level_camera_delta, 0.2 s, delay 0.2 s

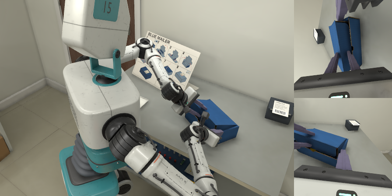R 343 859 853, 66 51 55, 64 0 -77, 0. L 273 834 978, 66 69 31, -62 73 -29, 36. Base. Camera 951, 0 61 79, 100 -1 0

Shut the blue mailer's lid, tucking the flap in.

R498510499498500502500 L491520496479500542499 B500500500
